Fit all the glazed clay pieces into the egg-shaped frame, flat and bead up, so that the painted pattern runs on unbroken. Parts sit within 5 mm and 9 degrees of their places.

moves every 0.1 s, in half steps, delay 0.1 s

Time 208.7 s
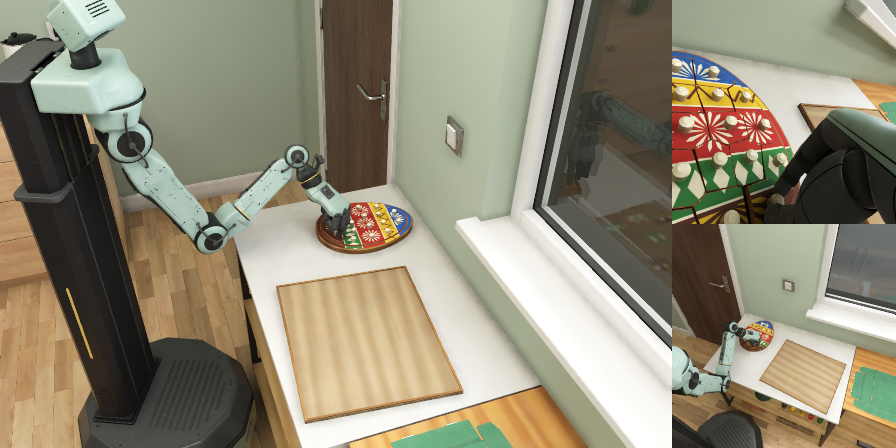C537 R496809646500600500581500441003t520540648i522570650m509554576r487552568e403791622

R503508501
R500506500
R499504498
hold
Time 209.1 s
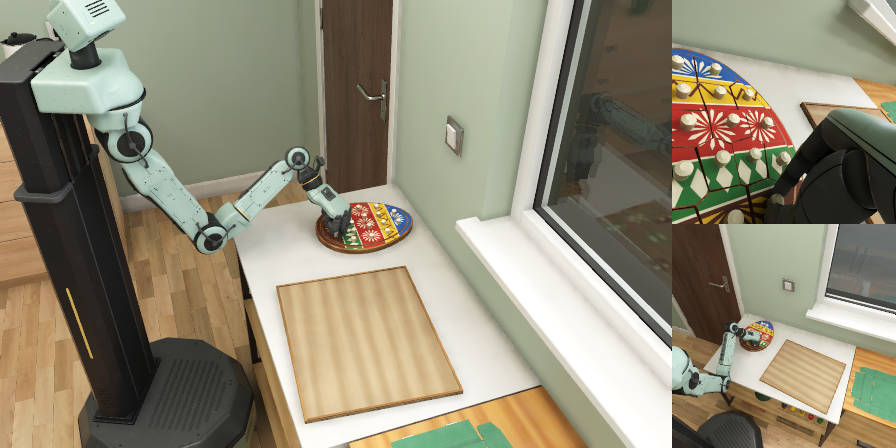C537 R497810646500600500581500441003t520540648i522570650m509554576r487552568e403791621

hold
R500502500t501508498i501493498
Rt500503499i500497499
Rt500499500i500501500
hold
Rt500499500i500501500
Rt500499500i500501500
Rt500497500i499503500
hold
Ri499503500
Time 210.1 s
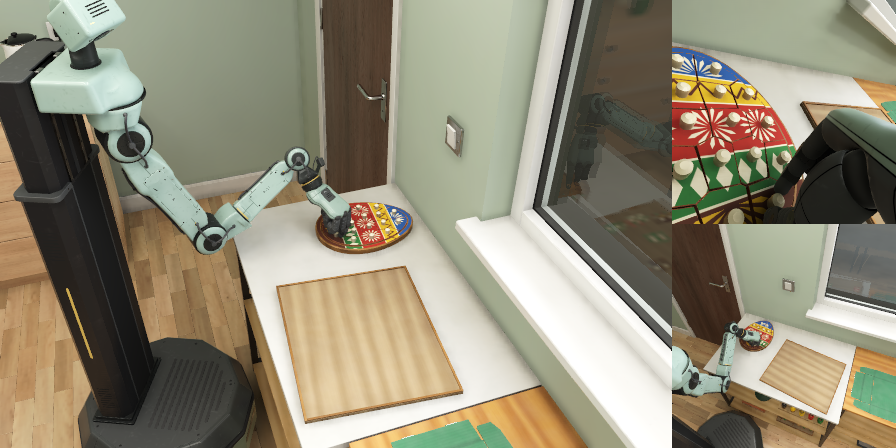C537 R497811646500600500581500441009t519536648i521573650m509554576r487552568e403791621

Rt500501500i500503500
R500498500
R500482500
R502462499i500501500m500500502r500499502
R502446490t500499500m500498505r500498506
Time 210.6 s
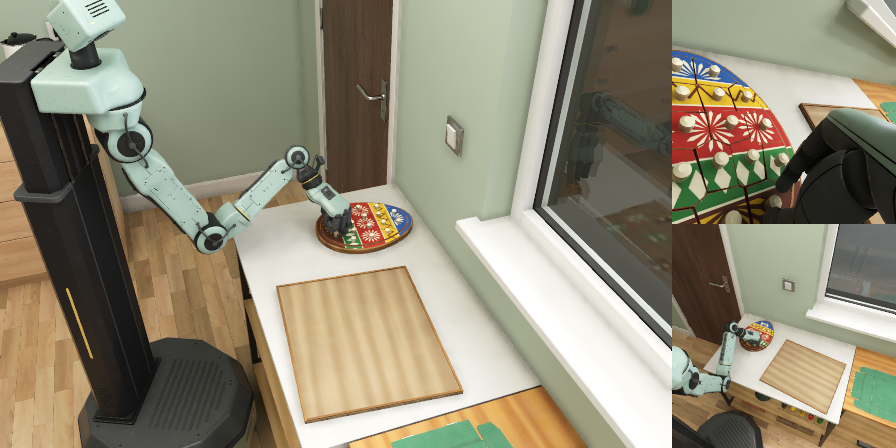C537 R497807646501600500581499441009t520537648i521576650m509554577r487552568e404790622

R505440475m500496507r500499506
R509446451m499500506r500499507
R512456427m499500504r500499506
R515458405m500500504r500498505
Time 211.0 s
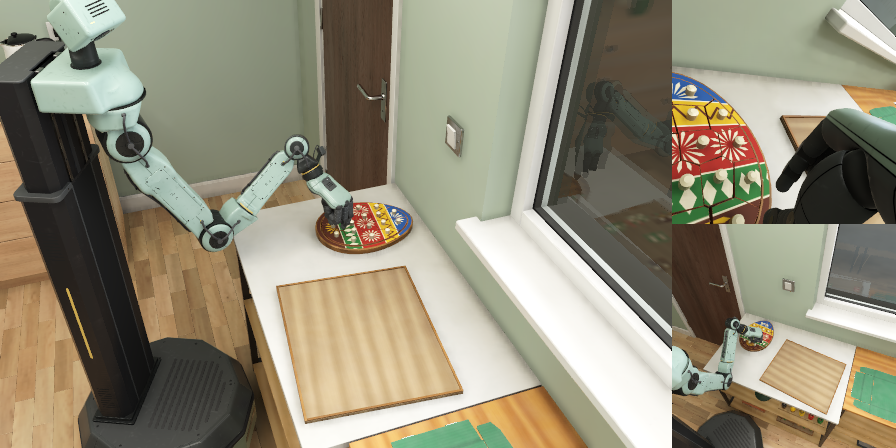C537 R498795636501600500581500441009t519536648i521576650m508552584r487549577e409789620

R518456388i499500500m500500503
R520460380m500500503
R520466380m500501503
R518474381
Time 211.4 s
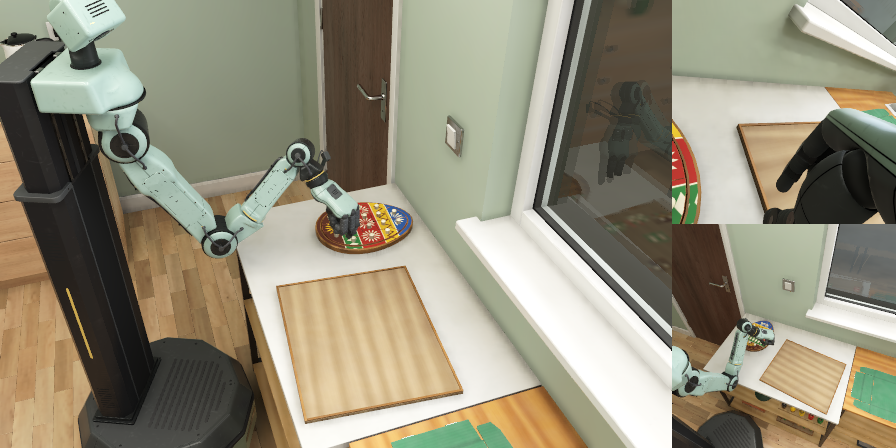C537 R503786611500600500581500441009t519536648i521577650m508552588r487548579e414788611

R518480381
R517486395
R513492415
R510498439
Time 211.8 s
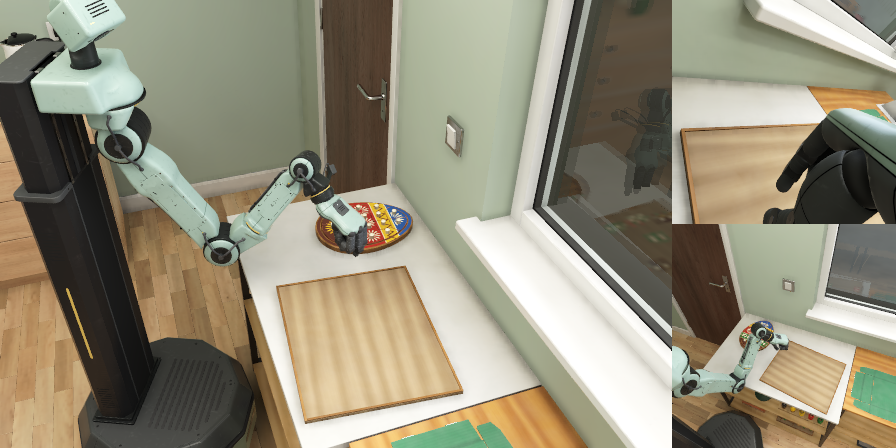C537 R506783588500600501581500441009t519536648i521577650m508552589r487548579e418786601

R505498462
R503498483
hold
hold
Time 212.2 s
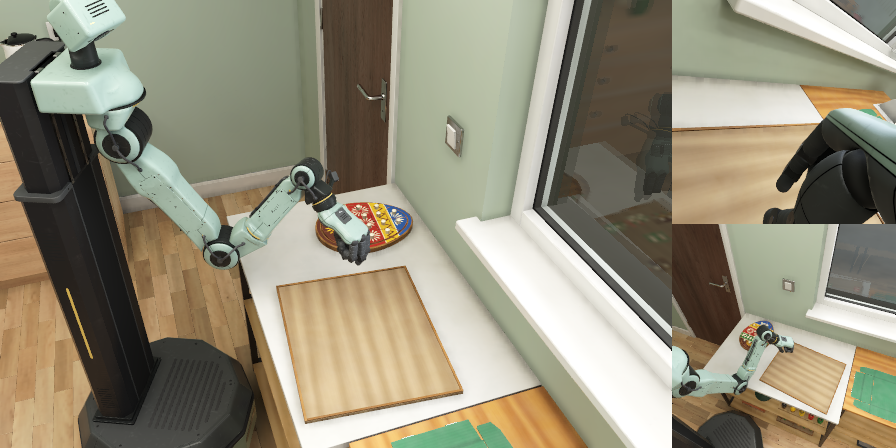C537 R507783582500600500581500441009t519536648i521577650m508552589r487548579e419786599

hold
R500500500
hold
hold
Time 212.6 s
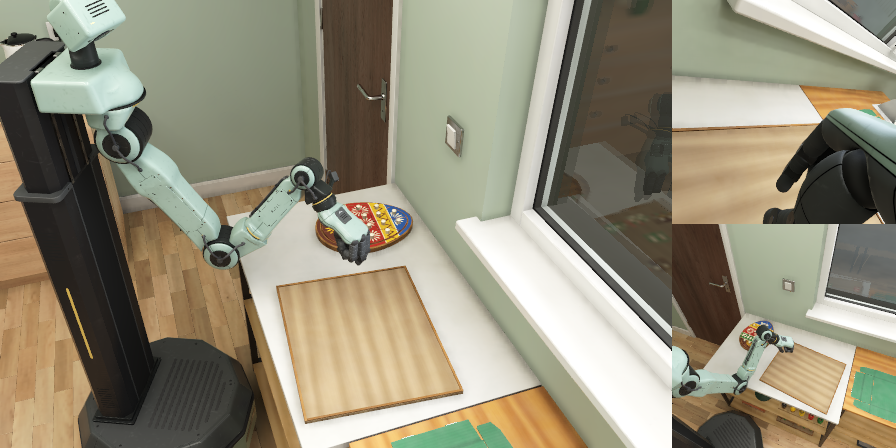C537 R507783582500600500581500441009t519536648i521577650m508552589r487548579e419786599

hold
hold
hold
hold
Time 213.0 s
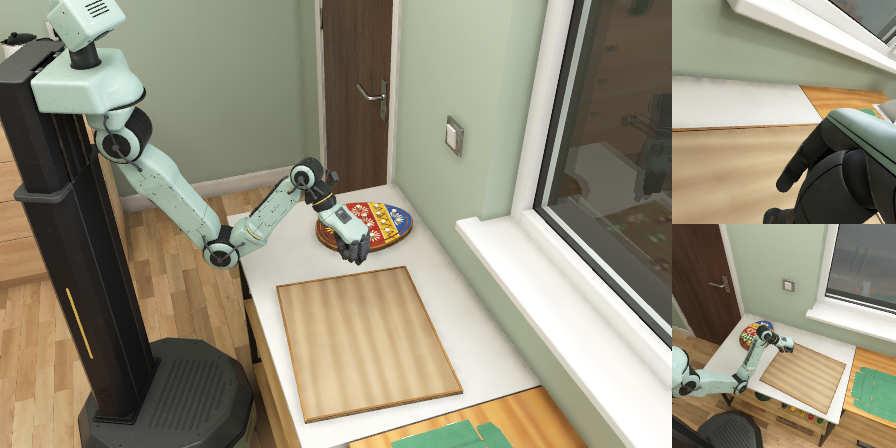C537 R507783582500600500581500441009t519536648i521577650m508552589r487548579e419786599

done
